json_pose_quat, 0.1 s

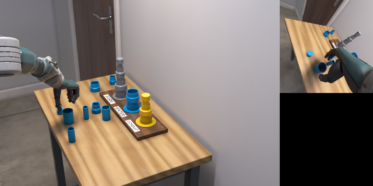R 394 -214 85, -1 0 -100, 90 43 0, 61, tips 15 9 124, 24 85 125, 6 85 125, -10 40 66, -22 39 59. Base. Camera -140 -1386 796, 54 70 -47, 79 -61 -1
{"arm": {"position": [0.394, -0.214, 0.085], "rotation": [0.004, -0.534, -0.845, 0.001], "gripper": 0.061, "thumb": [0.015, 0.009, 0.124], "index": [0.024, 0.085, 0.125], "middle": [0.006, 0.085, 0.125], "ring": [-0.010, 0.040, 0.066], "little": [-0.022, 0.039, 0.059]}, "base": [0.000, 0.000, 0.000]}

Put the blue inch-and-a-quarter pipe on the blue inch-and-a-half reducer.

{"arm": {"position": [0.396, -0.217, 0.063], "rotation": [0.004, -0.534, -0.845, 0.000], "gripper": 0.039, "thumb": [0.015, 0.021, 0.124], "index": [0.024, 0.073, 0.125], "middle": [0.006, 0.073, 0.125], "little": [-0.021, 0.039, 0.059]}}
